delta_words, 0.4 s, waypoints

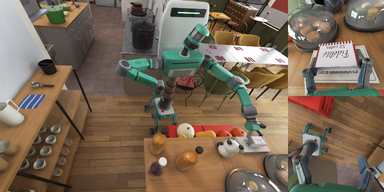R 202 932 759, 0 100 1, -98 0 -21, 116. L 864 787 327, 15 53 -83, -98 1 -17, 95. Base. Camera 1327, 7 75 66, 100 -9 0

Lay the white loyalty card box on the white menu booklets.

R right 0 L down 16 near 3 tipaway 0 close 6 B500500500
